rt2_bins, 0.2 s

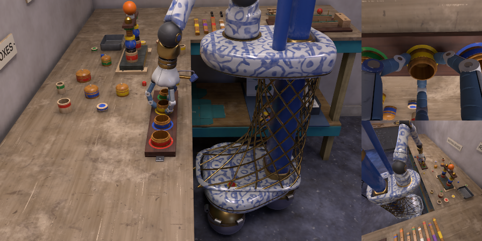R 363 385 878, 12 0 -99, 51 86 6, 41, tips 0 -28 146, 26 15 146, -23 14 145. Base. Camera 271 1449 1517, 3 -83 -55, -100 -2 -2

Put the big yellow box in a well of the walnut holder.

0 128 128 127 128 128 128 209 128 128 128 128 128 128 128 128 128 128 128 128
